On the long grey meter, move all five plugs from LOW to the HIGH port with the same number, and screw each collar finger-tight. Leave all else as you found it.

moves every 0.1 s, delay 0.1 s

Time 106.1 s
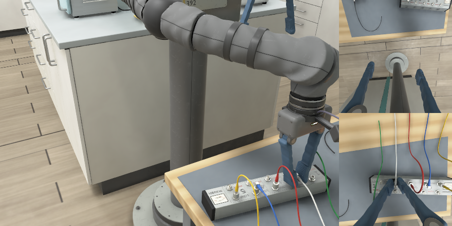C532 R565627384505600493416500446010e497555440 L563575468500600500402500480124e633513515

R500499501500451500500
R500499500500467500510
R500499500500481500500
hold
hold
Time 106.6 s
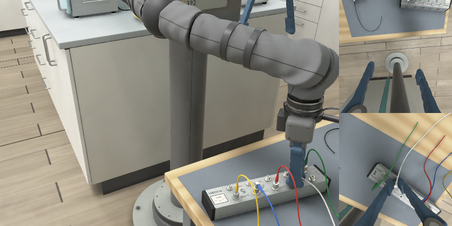C532 R565627385508600497458500409010e496554440 L563575468500600500402500480124e633513515

hold
hold
R500501500500510500500
R499501500500526500500
R499501500500543500500
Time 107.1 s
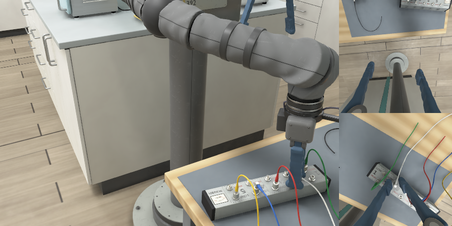C532 R565627384508600496454500411020e496554440 L563575468500600500402500480124e633513515

R499500500500556500500
R500500499500563500500e504505502
R500500500500566500500
R500500500500567500500
R499500500500567500500
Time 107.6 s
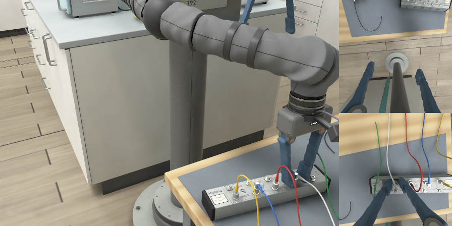C532 R565627384502600492403500476020e498555441 L563575468500600500402500480124e633513515

R499500500500560500500
R499501500500549500500
R499500500500534500480
hold
R500500500
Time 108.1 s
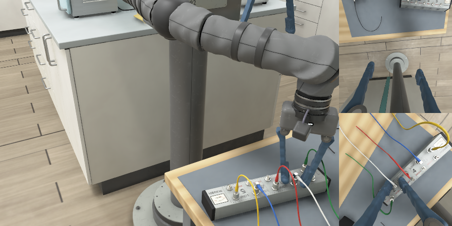C532 R565627384497600492407500538020e502555442 L563575468500600500402500480124e633513515

hold
hold
hold
hold
hold
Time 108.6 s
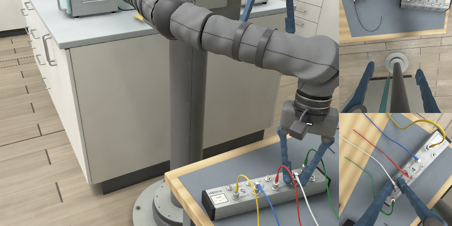C532 R565627384497600492408500539010e502555443 L563575468500600500402500480124e633513515

R500500500500491500500
R500500500500475500500
R501500500500457500500
R501500500500444500500
R501500500500437500500
R501500500500434500500
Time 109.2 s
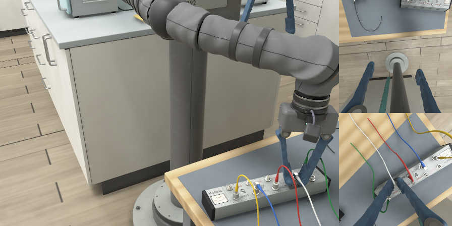C532 R565627384500600492400500505010e500555441 L563575468500600500402500480124e633513515

R501500501499434500500
R500500501499433500500
R500500501499440500500
R500500501500451500500
R500500500500467500500
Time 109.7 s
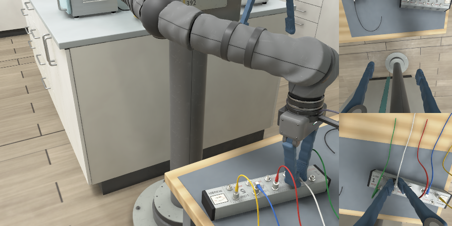C532 R565627384507600494433500426010e496554440 L563575468500600500402500480124e633513515

R500500500500481500500
hold
R499500500
hold
hold
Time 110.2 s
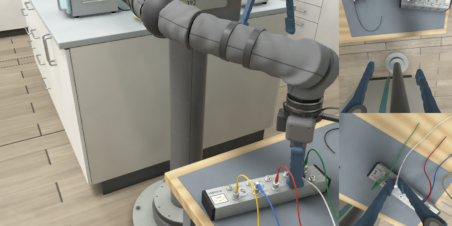C532 R565627385508600497458500409010e496553440 L563575468500600500402500480124e633513515

hold
R499500500500500500510
hold
hold
hold
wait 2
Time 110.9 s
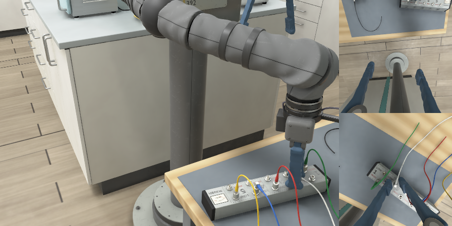C532 R565627385508600497458500409020e496553440 L563575468500600500402500480124e633513515

R501500500500510500500
R500500499500526500500
R500500499500543500500e500505500
R499500499500556500500
R499500500500563500500
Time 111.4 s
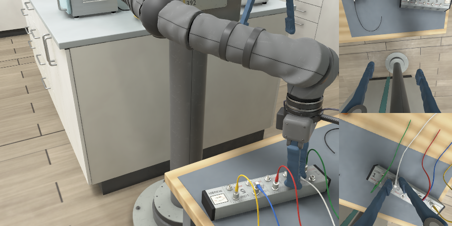C532 R565627384507600495440500420020e496554440 L563575468500600500402500480124e633513515

R499500500500566501500
R500500500500566500500
R499500500500567500500
R499500500500560500500
R499500501500549500500
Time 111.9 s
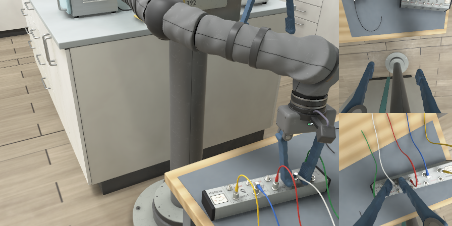C532 R565627384500600491400500502020e500555441 L563575468500600500402500480124e633513515

R500500500500534501480
hold
hold
R500500500500503500500
hold
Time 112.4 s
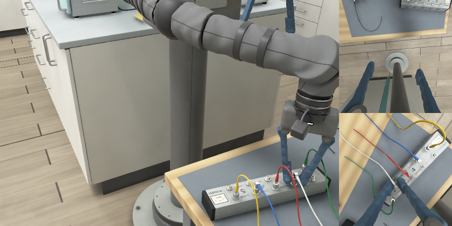C532 R565627384496600492408500539011e503555443 L563575468500600500402500480124e633512515

hold
R500500500500491500500
R500500500500474500500
R500500500500456500500
R501500500500444500500
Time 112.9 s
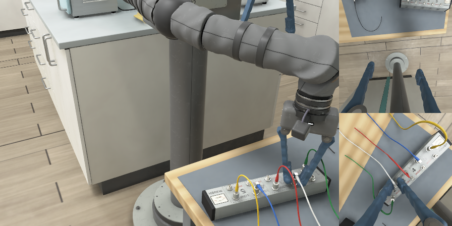C532 R565627384498600492404500527010e501555442 L563575468500600500402500480124e633513515

R501500500500437500500
R501500500500434500500
R501500500500433500500
R500500501500433500500
R500500501500440500500
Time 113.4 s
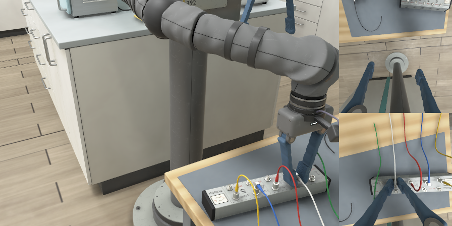C532 R565627384505600493416500445010e497554440 L563575468500600500402500480124e633513515

R500500501500451500500
R500500500500467500510
R500500500500481500500
hold
hold
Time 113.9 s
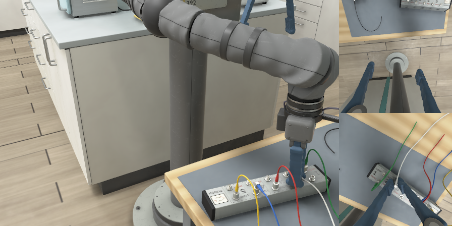C532 R565627385508600496457500410010e497553440 L563575468500600500402500480124e633513515

hold
hold
R500500500500510500500
R499500500500526500500
R499500500500543500500e497505500
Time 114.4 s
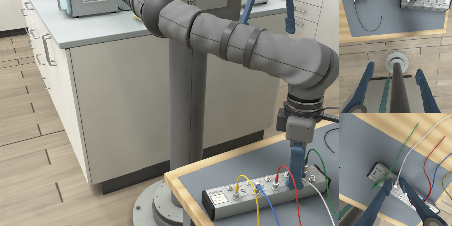C532 R565627384507600496451500413020e496553440 L563575468500600500402500480124e633513515

R499500499500556500500
R500500499500563500500
R500500499500566500500
R500500500500567500500
R499500500500567500500
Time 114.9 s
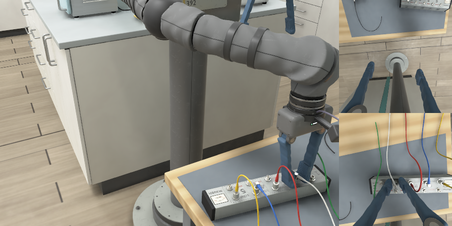C532 R565627384503600492406500467020e497555441 L563575468500600500402500480124e633513515

R499500500500560500500
R499500501500549500500
R499500500500534501480
hold
hold
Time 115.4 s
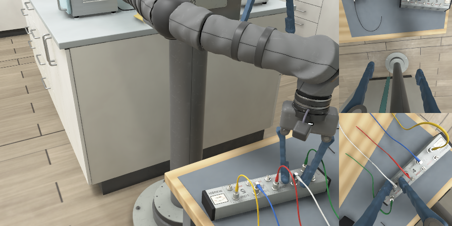C532 R565627384497600492407500536020e502555442 L563575468500600500402500480124e633513515

hold
hold
hold
R500500500500491500500
R500500500500474500500
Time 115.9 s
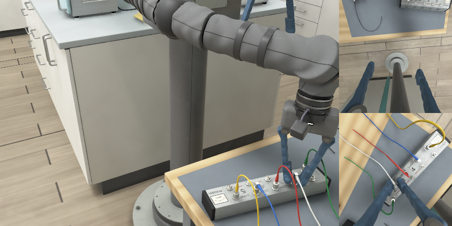C532 R565627384496600492408500538010e503555443 L563575468500600500402500480124e633513515

R500500500500457500500
R501500500500444500500
R501500500500438500500
R501500500500435500500
R500500500500433499500
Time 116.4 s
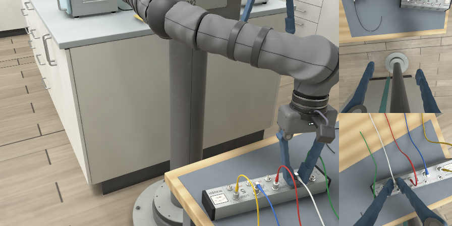C532 R565627384501600492402500479010e499554441 L563575468500600500402500480124e633513515

R500500501500433500500
R500500501500439500500
R500500501500451500500
R500500500500467500510
R500500500500481500500
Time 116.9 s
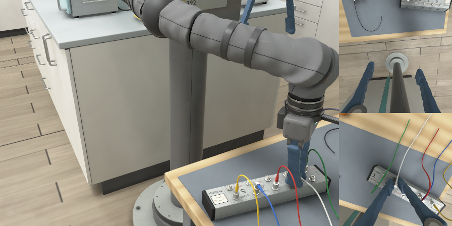C532 R565627384507600496448500414010e496553440 L563575468500600500402500480124e633513515

hold
hold
R500500500500509500500
R499500500500526500500
R499500500500544500500e497505499
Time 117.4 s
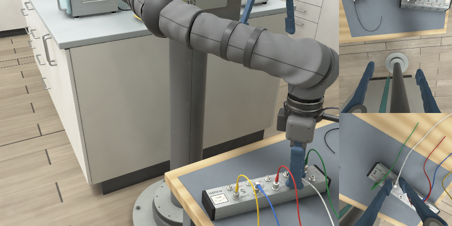C532 R565627384507600496455500411020e497553440 L563575468500600500402500480124e633513515

R499500499500556500500
R499500500500563500500
R500500499500565500500
R500500500500567500500
R499500500500567500500
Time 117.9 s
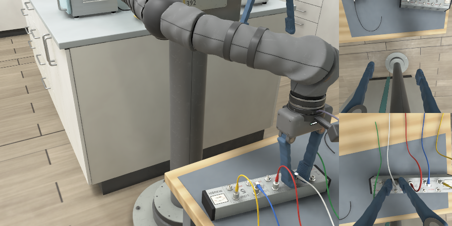C532 R565627384502600492403500476020e498555441 L563575468500600500402500480124e633513515

R499500500500561500500
R499500501500549500500
R499500500499534501480
hold
hold
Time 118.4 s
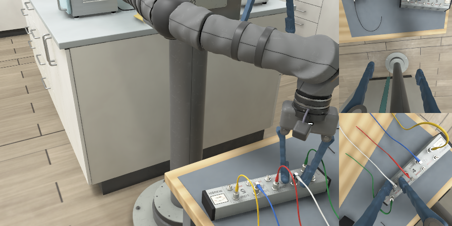C532 R565627384497600492407500538020e502555442 L563575468500600500402500480124e633512515

hold
hold
hold
R500500500500491500500
R500500500500475500500
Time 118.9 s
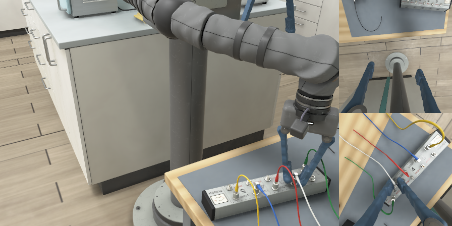C532 R565627384496600492408500538010e503555443 L563575468500600500402500480124e633513515

R501500500500457500500
R501500500500444500500
R501500500501437500500
R501500500500434500500
R501500500500434500500
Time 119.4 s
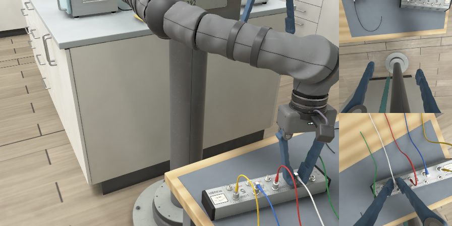C532 R565627384502600492405500470010e498554441 L563575468500600500402500480124e633513515

R501500500500433500500
R500500500500440500500
R500500500500451500500
R500500500500466500500
R500500500500481500500
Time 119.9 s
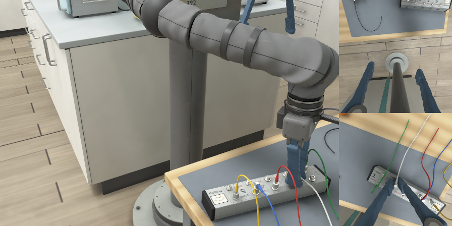C532 R565627385508600496451500413010e496553440 L563575468500600500402500480124e633513515

hold
hold
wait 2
R500500500500500500510
hold
hold
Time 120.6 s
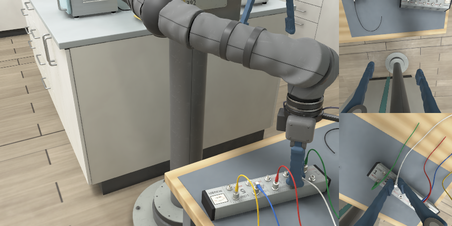C532 R565627385508600496458500409010e496553440 L563575468500600500402500480124e633513515

hold
R500500500500503500500
R500500500500517500500
R499500499500534500500e498505500
R499500499500550500500
